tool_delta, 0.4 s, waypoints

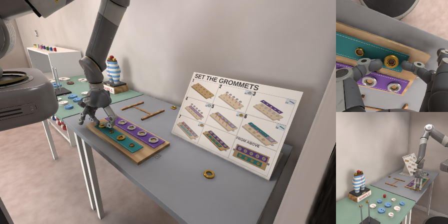R -301 405 737, 0 100 0, -90 0 44, 40, tips 0 -33 158, 30 109 169, 0 30 160, -30 107 170. Camera 435, 1 41 91, 100 -1 0

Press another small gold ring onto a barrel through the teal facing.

R468485480500500498502t500499500i500515488m500501500r500517488
